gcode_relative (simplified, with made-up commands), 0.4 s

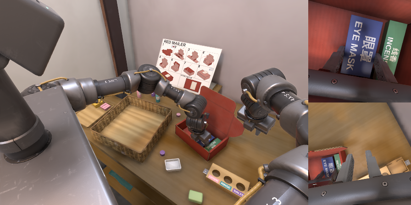R 699 -101 231, 43 2 -90, 4 -100 0, 26. L 638 84 24, 35 2 -94, 3 -100 0, 61. Base. Camera 132 -267 751, 42 66 -62, 82 -57 -5

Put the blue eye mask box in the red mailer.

T2 G91 G1 X0.2 Y0.0 Z0.5 A0.0 B0.0 C0.0 S66.2
